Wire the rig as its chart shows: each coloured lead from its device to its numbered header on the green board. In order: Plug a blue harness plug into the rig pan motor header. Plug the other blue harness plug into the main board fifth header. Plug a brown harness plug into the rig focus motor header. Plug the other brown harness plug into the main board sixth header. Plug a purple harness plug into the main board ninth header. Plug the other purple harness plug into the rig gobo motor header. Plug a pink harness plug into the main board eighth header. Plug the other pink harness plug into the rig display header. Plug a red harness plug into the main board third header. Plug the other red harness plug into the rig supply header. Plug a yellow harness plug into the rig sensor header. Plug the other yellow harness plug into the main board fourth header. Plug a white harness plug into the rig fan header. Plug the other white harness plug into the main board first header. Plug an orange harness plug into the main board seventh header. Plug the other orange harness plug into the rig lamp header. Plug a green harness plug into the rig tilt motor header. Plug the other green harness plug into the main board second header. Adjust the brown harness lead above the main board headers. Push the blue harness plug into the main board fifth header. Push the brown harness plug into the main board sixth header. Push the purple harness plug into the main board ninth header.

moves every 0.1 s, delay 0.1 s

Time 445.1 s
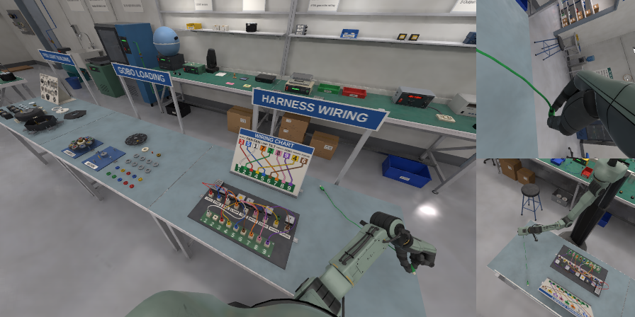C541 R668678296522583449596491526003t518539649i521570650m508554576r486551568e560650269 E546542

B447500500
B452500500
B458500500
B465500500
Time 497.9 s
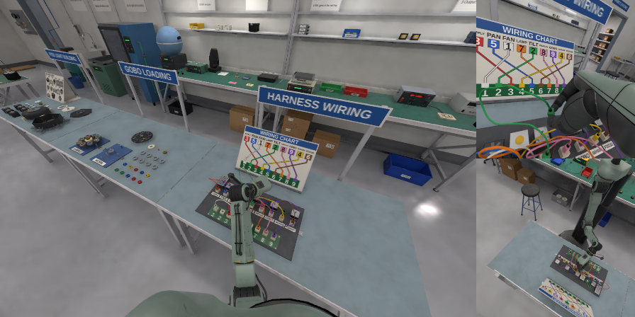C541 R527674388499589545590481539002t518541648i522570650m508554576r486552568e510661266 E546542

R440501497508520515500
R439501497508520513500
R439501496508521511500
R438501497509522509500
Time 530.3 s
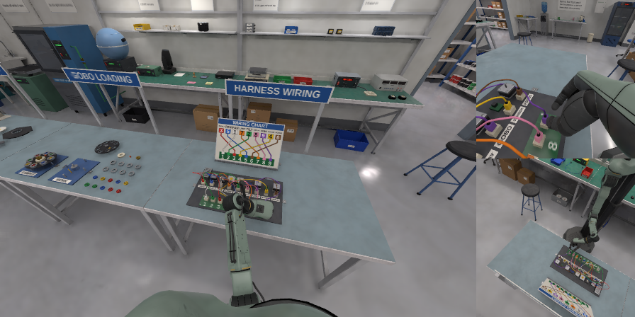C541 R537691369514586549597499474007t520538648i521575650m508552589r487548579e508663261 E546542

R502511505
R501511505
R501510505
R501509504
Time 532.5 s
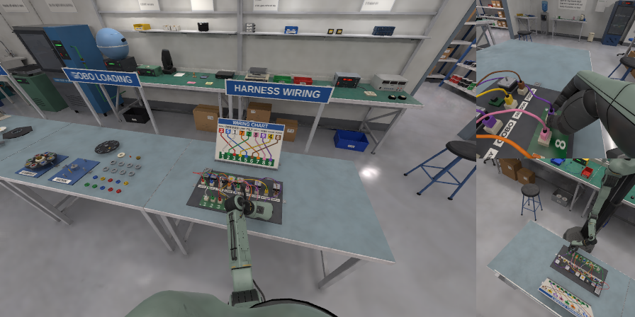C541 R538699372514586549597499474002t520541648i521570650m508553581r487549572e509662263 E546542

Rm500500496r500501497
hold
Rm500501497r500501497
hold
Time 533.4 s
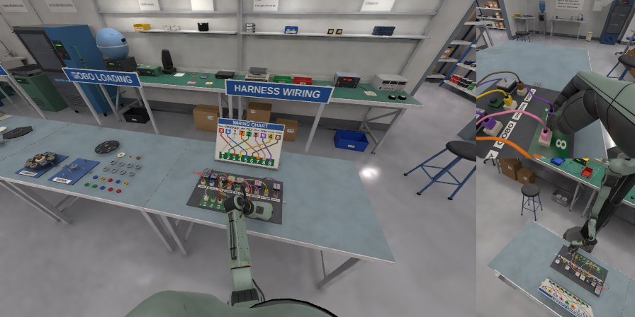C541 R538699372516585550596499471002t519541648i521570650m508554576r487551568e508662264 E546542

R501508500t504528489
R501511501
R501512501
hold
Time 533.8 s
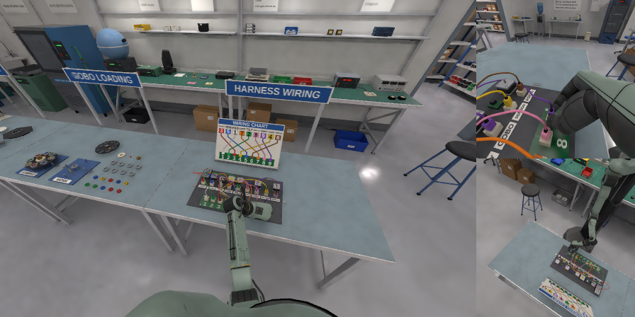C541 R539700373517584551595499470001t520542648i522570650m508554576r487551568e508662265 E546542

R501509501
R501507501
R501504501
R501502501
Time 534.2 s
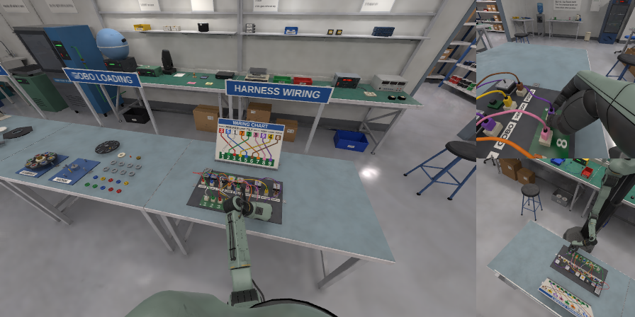C541 R538700373517584551595499470001t520542648i522570650m508554576r487551568e508662264 E546542

R501502501
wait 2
Rt502514496i502486495
Rt500501500i500499500
Rt500499500i500501500
hold
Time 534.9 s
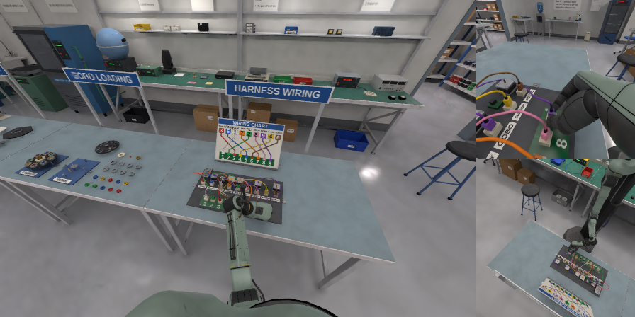C541 R538700372517585551595499470002t520541648i522571650m508554576r487551568e508662264 E546542

R500496498
R498484492
R496470487
R494457484
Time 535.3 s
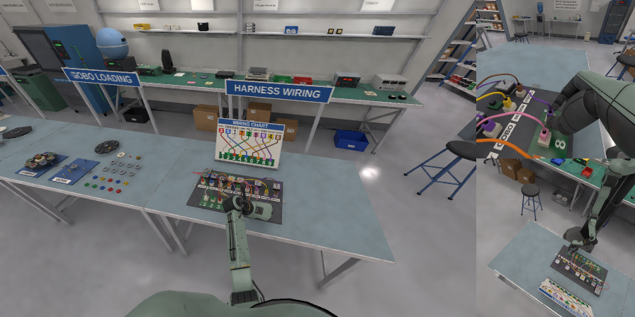C541 R538697370517585551595499470005t519539648i522572650m508554576r487551568e508662262 E546542

R490452483501495498500i499501500m500499506r500498505
R484454484503486494500t500499500m500499505r500497508
R478463486503478489500m500499509r500497508
R474473488503473486500i500501500r500499506
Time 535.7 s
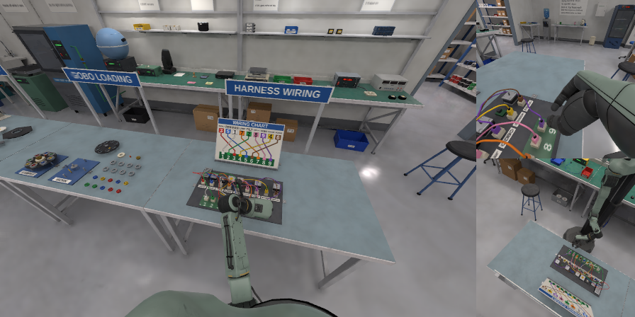C541 R533677364515583554598496480003t520540648i521572650m508553580r487549573e508664256 E546542

R472483489502471484500m499501505r500500504
R472490490501471482500m499500503
R472495490500471480500m500500503
R471499490499472479500r500500501
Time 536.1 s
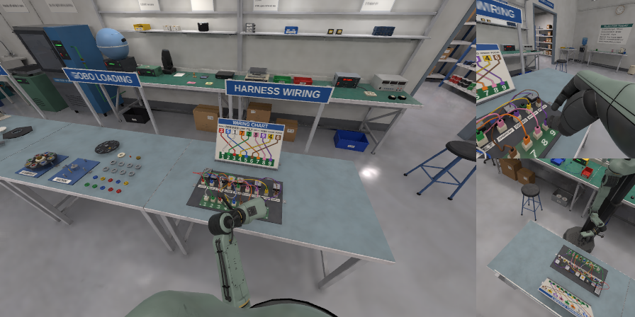C541 R521668359510579560594473521005t520539648i522573650m508553587r487548579e511666238 E546542

R470500490499473478500m500500502
R470500490500473478500
R470500490501474477500
R470500489501475477500
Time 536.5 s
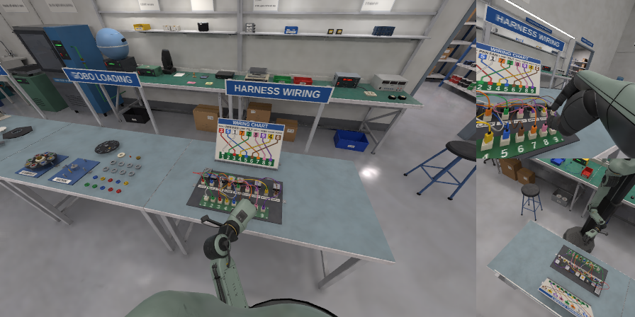C541 R509668355511577563564446555004t520539648i522573650m508552590r487548580e516665223 E546542

R470500489502476477500
R471499490503477478500
R476499491504481481500
R482499493503486487500
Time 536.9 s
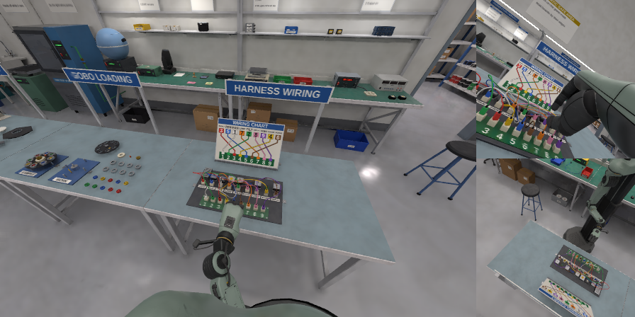C541 R496667351515571568520430569004t520539648i522573650m508552590r487548580e522663213 E546542

R489500496502491492500
hold
hold
hold
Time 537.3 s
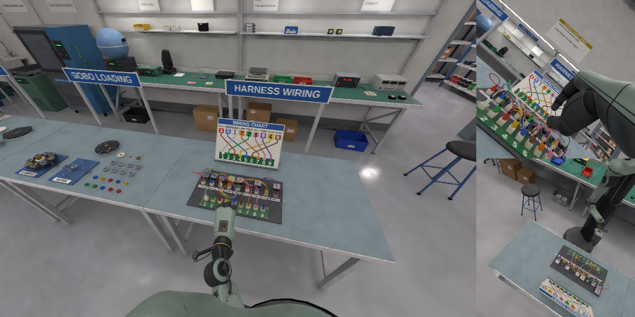C541 R491666349515567573500426568004t520539648i522573650m508552590r487548580e524662210 E546542

Rt500497500i499503500
Rt500494500i499506500
Rt500491500i498509500
Rt500489501i499511500
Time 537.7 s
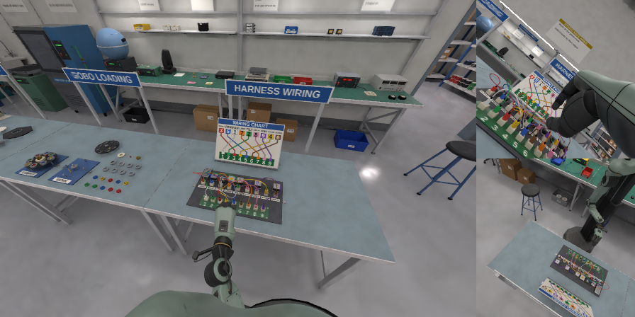C541 R491666349514567573500426568011t519535648i521577650m508552590r487548580e524662209 E546542

Rt500489501i499511500
Rt500489500i499511500
hold
hold
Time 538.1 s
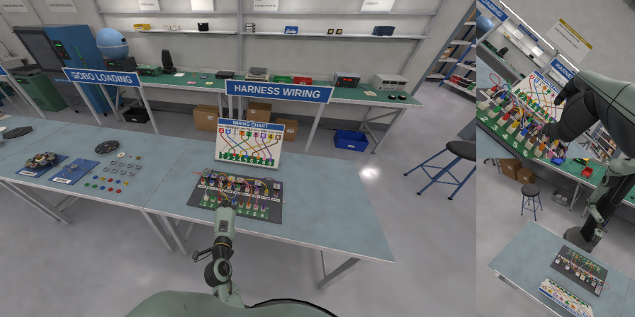C541 R491666349514567573500426568031t519522649i519591650m508552590r487548580e524662209 E546542

Ri500501500
hold
hold
hold
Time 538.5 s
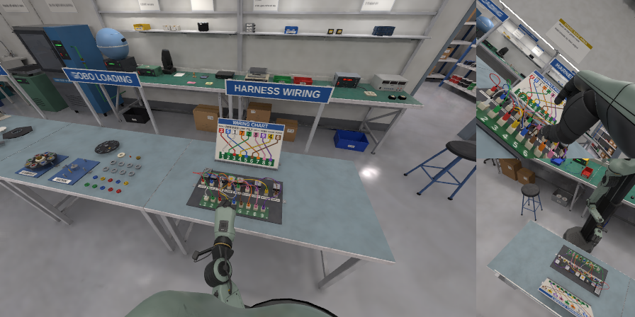C541 R491666349514567573500426568034t519519648i519593650m508552590r487548580e524662209 E546542

hold
hold
hold
hold
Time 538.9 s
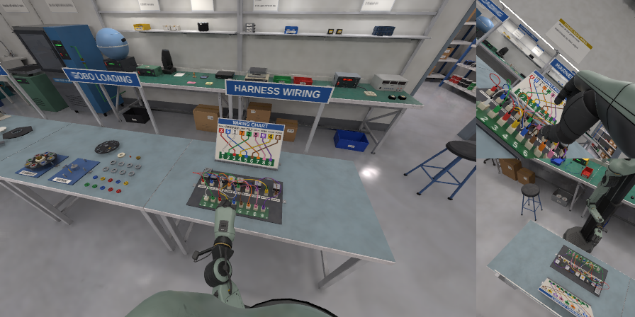C541 R491666349514567573500426568034t519519648i519593650m508552590r487548580e524662209 E546542

done
